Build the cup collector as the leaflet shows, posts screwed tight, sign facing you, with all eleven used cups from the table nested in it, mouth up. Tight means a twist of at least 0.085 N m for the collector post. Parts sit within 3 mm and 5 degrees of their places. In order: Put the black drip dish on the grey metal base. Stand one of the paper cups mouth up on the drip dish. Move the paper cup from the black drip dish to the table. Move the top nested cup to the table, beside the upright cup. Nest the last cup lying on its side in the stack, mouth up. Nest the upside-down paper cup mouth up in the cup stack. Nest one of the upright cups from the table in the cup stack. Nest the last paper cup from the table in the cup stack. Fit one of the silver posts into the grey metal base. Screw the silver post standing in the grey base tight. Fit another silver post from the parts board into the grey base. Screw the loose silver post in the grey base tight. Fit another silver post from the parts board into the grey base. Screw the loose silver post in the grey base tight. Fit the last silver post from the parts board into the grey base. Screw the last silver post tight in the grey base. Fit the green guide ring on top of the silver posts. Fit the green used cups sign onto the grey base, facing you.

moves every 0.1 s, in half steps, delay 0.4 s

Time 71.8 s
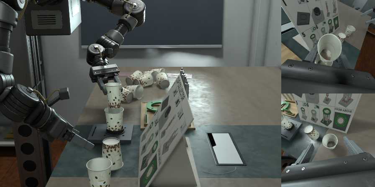C519 R456608472563567538553498415092e412504476 L470605569539551424411500454054e490541667

L500550502500500500500e475546511
L500540502e477542512
L500526502e482532511
L498514502500500500533e486524509
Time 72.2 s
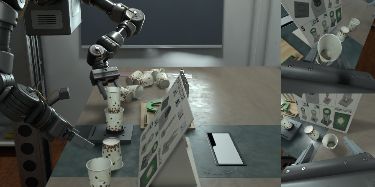C519 R456608472563567538553498415092e412504476 L470611570537559428411501454054e487552672

L500504500
L500502500
hold
hold
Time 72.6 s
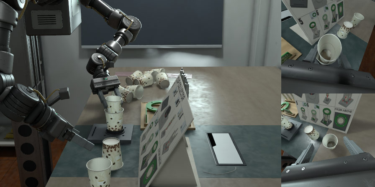C519 R456608472563567538553498415092e412504476 L470620570538559429411501454054e481561675

hold
hold
hold
L497490505
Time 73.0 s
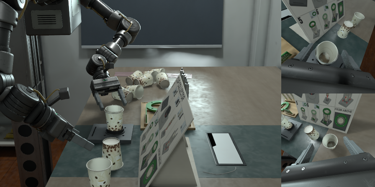C519 R456608472563567538553498415092e412504476 L470620570538559429411501454087e481562675

L495478513e502506519
L496468532504498503500
L500466551507496504497
L508470573513492507500
L512482590516490509496
L516492593518490512500e466558585
L518500589518490512500e443574570
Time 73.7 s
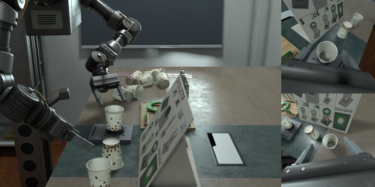C519 R456608472563567538553498415092e412504476 L469616574537561430411501454087e483562682

L519504586518490512500e436570544
L518506583518490510500e458540514
L518508581518490510500e499500494
L520508584518488512497e551450490
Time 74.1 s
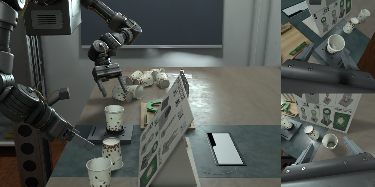C519 R456608472563567538553498415092e412504476 L471612591537570439414501448083e477572697

L525510597521486517500e594396501
L528512614525486517500e603368517
L528512622527486520500e587370536
L526512624524484521500e563380550
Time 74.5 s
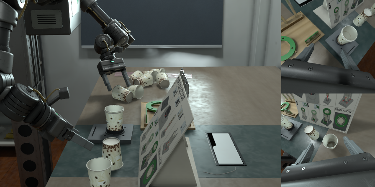C519 R456608472563567538553498415092e412504476 L475613608535579450418501443083e476573700

L522514621524484521500e549392559
L522516621524486521500e534398562
L521518619522486521500e521414568
L523518617520486522500e503442576
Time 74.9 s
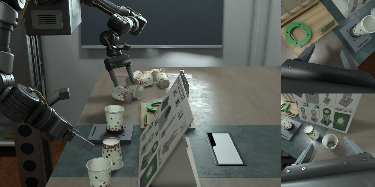C519 R456608472563567538553498415092e412504476 L480615630530589465423500436080e493549707

L522522615520486522500e493468586
L520524614518486522500
L519530608518488522500
L518536593514488519500
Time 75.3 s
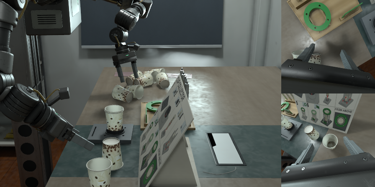C519 R456608472563567538553498415092e412504476 L484617651521596480430501429080e497535717

L514542572511492515500
L508542549508494510500
L505536527
L502524513
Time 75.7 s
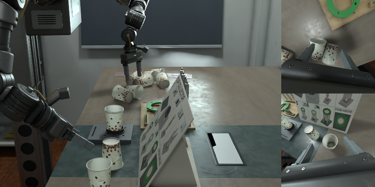C519 R456607472563567538553498415092e412504476 L489623676506600495437500422080e493531736

L499512504
hold
hold
R501500504500500502500
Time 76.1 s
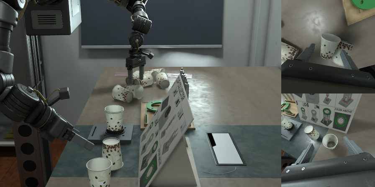C519 R456608472563568538553498415092e412504476 L490630685500600500440499420080e491534739

R502500513499500504500
R504502529496502507500
R506502548494502509500
R510504573491502514500 L500500500
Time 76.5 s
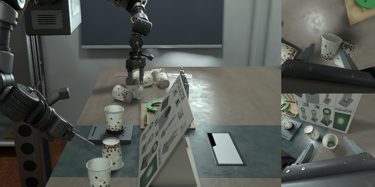C519 R456608472563568538553498415092e412504476 L490632685500600500440500420080e490535740

R512504590488502518500
R514504601487502522500e493458507
R514504603487502522497
R514506603489502522496
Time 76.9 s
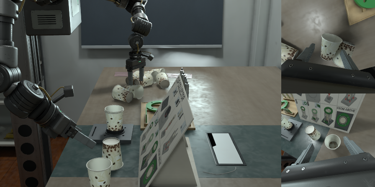C519 R457608479560572535552498415092e411496477 L490632685500600500440500420080e490535740

R512508602489502522500
R514510603489502522500
R514510601489504522500
R514510601489504522500
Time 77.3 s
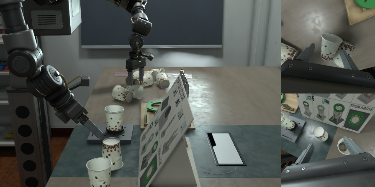C519 R460609499550582528551498414088e410491478 L490632685500600500440500420080e490535740

R512510602489504522500
R510510600490502520500
R511512598490502520500
R513514598489504522500e620646533
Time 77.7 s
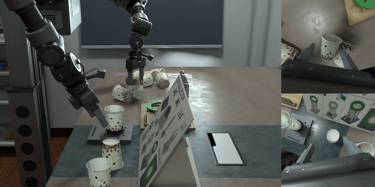C519 R463611520537591520549499413088e415498477 L490632685500600500440500420080e490535740

R515514597489504522500e661642563
R518512600487502522500e697618593
R517512597487502522500e710570620
R515512589487504522500e696520628
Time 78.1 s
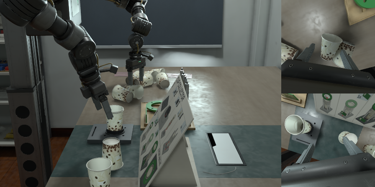C519 R465613538525596514548500412088e424515477 L490632685500600500440500420080e490535740

R511512578488504520500e664494625
R504510558491502516500e612488602
R500506539494502511500e570488569
R498504518496500507500
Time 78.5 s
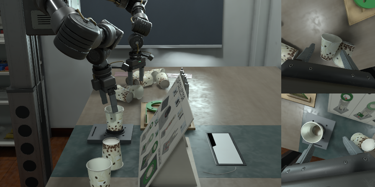C519 R468616558512599508546501411088e458538493 L490632685500600500440500420080e490535740

R498502508
hold
hold
R500502500
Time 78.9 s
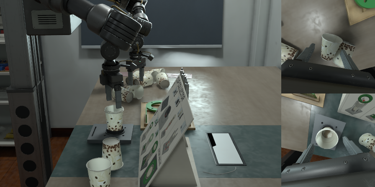C519 R470617571502600501544500410088e484536515 L490632685500600500440500420080e490535740

R500506500500500500497e504492501
R500512500e504494503
R500516498e502496500
R500520498e498502500
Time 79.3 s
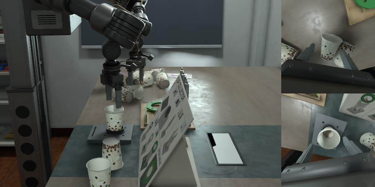C519 R469618571500600500545500411088e484536515 L490632685500600500440500420080e490535740

R500518498e498502500
R500514500e502498500
R500510500e504496503
hold
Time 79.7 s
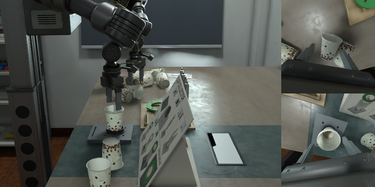C519 R470621571500600500545500411085e485535515 L490632685500600500440500420080e490535740

hold
hold
R500500500500502500497
R500500500500500500496
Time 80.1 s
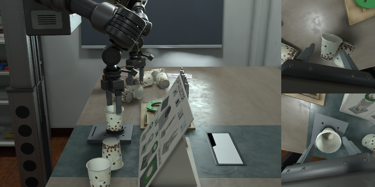C519 R470623571500600500545500411085e485535516 L490632685500600500440500420080e490535740

R500500500500500500500
R500500500500500500497
hold
R500500500500500500497
hold
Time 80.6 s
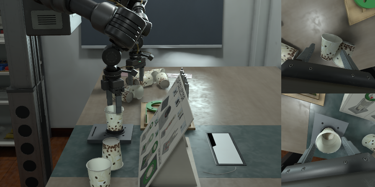C519 R470623571500600500545500411081e485535516 L490632685500600500440500420080e490535740

hold
hold
R498500500500500500497
R498500500500500500496
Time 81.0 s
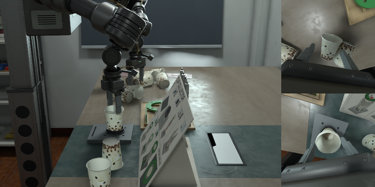C519 R470623571500600500544500410076e485535516 L490632685500600500440500420080e490535740

hold
hold
hold
R500496500
R500492500500500500497e511480506
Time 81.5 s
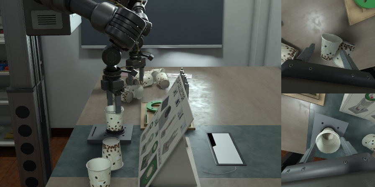C519 R470623571500600500544500410073e485535516 L490632685500600500440500420080e490535740

R500482500500500500496e518466510
R502470502e524456513
R502456502500500502500e528442514
R504444501499500504500e524434511
R506434499500500508500e514428501
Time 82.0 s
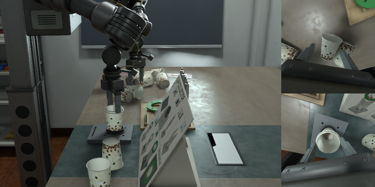C519 R470622571500600500544500410070e487532516 L490632685500600500440500420080e490535740

R508428500500500512500e510418500
R510430500499500516500e508412502
R510438500499500516497e502422500
R508456502500500512496
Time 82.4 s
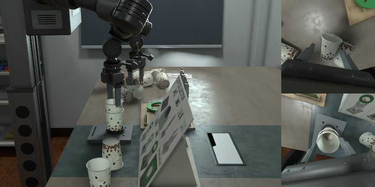C519 R470614571500600500544501410068e491523518 L490632685500600500440500420080e490535740

R506472501500500508509
R502488500
R502496498
hold
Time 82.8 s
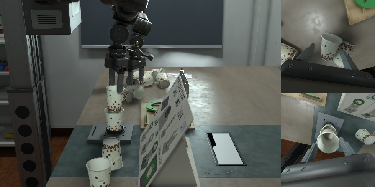C519 R472601571490600500544504410068e492506518 L490632685500600500440500420080e490535740

R500500500
hold
hold
hold
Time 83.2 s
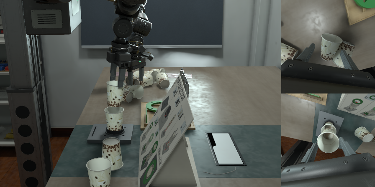C519 R473597571486599500544506410068e491503517 L490632685500600500440500420080e490535740

R499500494
R497500483
R496500460498502498500
R492500439498504498500
R491500416500508498500
R489500402500508498500
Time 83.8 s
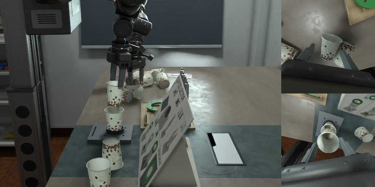C519 R473597571487599500544506410068e491503517 L490632685500600500440500420080e490535740

R487500391500508498500
R487500391498508498500
R487500393498508498500
R487498391499508496500
